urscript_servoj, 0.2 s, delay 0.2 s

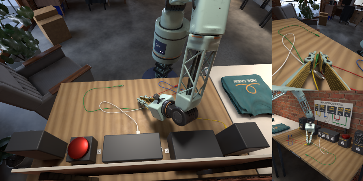R joints -40 61 93 143 -71 -20, 657 275 41, -4 -79 -62, -100 5 0, 10. Torso joints 154. Camera 983 574 770, -40 -42 -82, -71 70 -1
servoj([-0.7024, 1.0726, 1.6167, 2.4882, -1.2469, -0.3455])
rq_move(240)
set_torso([0.154])

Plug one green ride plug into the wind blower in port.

servoj([-0.6938, 0.9665, 1.8429, 2.1951, -1.0880, -0.3356])
rq_move(255)
